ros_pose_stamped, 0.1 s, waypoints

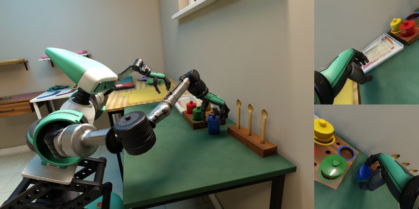R 723 -133 848, 0 1 -100, 100 1 0, 66, tips 15 6 124, 24 87 125, 7 87 125, -10 40 66, -22 39 59. L 587 284 902, 18 -1 -98, -98 5 -18, 41, tips 14 -19 124, 21 -75 125, 4 -75 126, -13 -75 122, -28 -77 109. Base. Camera 397 -838 1189, 12 94 -31, 98 -16 -11
right_pose: {position: {x: 0.7227, y: -0.1330, z: 0.8482}, orientation: {x: -0.705, y: -0.709, z: -0.003, w: 0.004}}
right_gripper: {position: 0.0656}
right_thumb: {thumb_x: 0.0151, thumb_y: 0.0062, thumb_z: 0.1240}
right_index: {index_x: 0.0239, index_y: 0.0865, index_z: 0.1251}
right_middle: {middle_x: 0.0066, middle_y: 0.0870, middle_z: 0.1251}
right_ring: {ring_x: -0.0098, ring_y: 0.0401, ring_z: 0.0657}
right_little: {little_x: -0.0215, little_y: 0.0392, little_z: 0.0592}
left_pose: {position: {x: 0.5866, y: 0.2842, z: 0.9019}, orientation: {x: -0.686, y: 0.722, z: -0.065, w: 0.064}}
left_gripper: {position: 0.0409}
left_thumb: {thumb_x: 0.0144, thumb_y: -0.0188, thumb_z: 0.1244}
left_index: {index_x: 0.0210, index_y: -0.0748, index_z: 0.1255}
left_middle: {middle_x: 0.0039, middle_y: -0.0746, middle_z: 0.1256}
left_ring: {ring_x: -0.0130, ring_y: -0.0752, ring_z: 0.1217}
left_little: {little_x: -0.0279, little_y: -0.0769, little_z: 0.1094}
base: {forward: 0.0000, left: 0.0000, turn_left: 0.000}

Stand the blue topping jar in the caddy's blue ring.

right_pose: {position: {x: 0.7230, y: -0.1327, z: 0.8419}, orientation: {x: -0.700, y: -0.714, z: 0.000, w: 0.002}}
right_thumb: {thumb_x: 0.0151, thumb_y: 0.0063, thumb_z: 0.1240}
right_index: {index_x: 0.0239, index_y: 0.0867, index_z: 0.1251}
right_middle: {middle_x: 0.0065, middle_y: 0.0872, middle_z: 0.1251}
right_ring: {ring_x: -0.0099, ring_y: 0.0401, ring_z: 0.0657}
right_little: {little_x: -0.0214, little_y: 0.0396, little_z: 0.0588}
left_pose: {position: {x: 0.5867, y: 0.2841, z: 0.9016}, orientation: {x: -0.686, y: 0.722, z: -0.065, w: 0.064}}
left_gripper: {position: 0.0411}
left_thumb: {thumb_x: 0.0146, thumb_y: -0.0192, thumb_z: 0.1244}
left_index: {index_x: 0.0210, index_y: -0.0749, index_z: 0.1255}
left_middle: {middle_x: 0.0040, middle_y: -0.0738, middle_z: 0.1256}
left_ring: {ring_x: -0.0129, ring_y: -0.0744, ring_z: 0.1217}
left_little: {little_x: -0.0279, little_y: -0.0763, little_z: 0.1094}
base: {forward: 0.0000, left: 0.0001, turn_left: 0.000}
